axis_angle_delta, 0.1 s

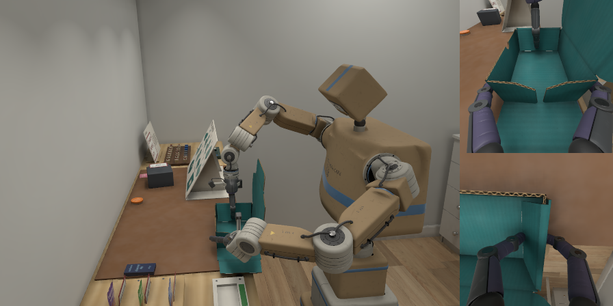R 458 -105 38, 0 4 -100, -3 -100 -4, 27, tips 0 -26 145, 0 18 145. L 465 91 47, -1 -91 -41, -100 1 0, 126, tips 0 90 136, 0 -80 144. Base. Camera 560 1185 693, -7 -95 -30, -100 8 -3

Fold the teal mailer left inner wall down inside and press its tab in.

right position: 0.0 -0.4 -0.2; rotation: -0.21 -0.97 0.10 0.3; gripper: 1.0; thumb: 0.0 0.8 -0.2; index: 0.0 -1.1 -0.3
left position: 0.0 0.0 0.0; thumb: 0.0 -0.1 0.0; index: 0.0 0.0 0.0
base: 0.0 0.0 0.0
